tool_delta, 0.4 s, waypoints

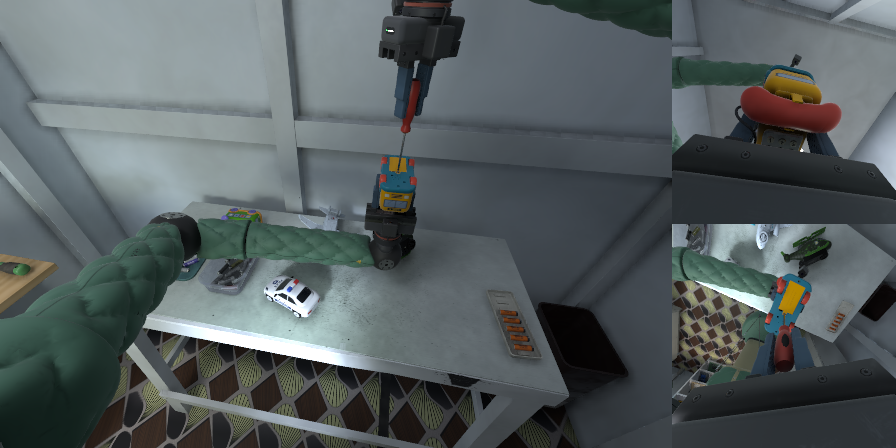R 120 139 468, -2 100 2, 89 1 46, 22. L 123 292 488, 0 -100 0, -99 0 16, 57. Base. Head 9 39. Camera 689, 0 64 77, 100 0 0

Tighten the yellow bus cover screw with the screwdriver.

R499502508500500555479 L500500500500500500490 B500500500
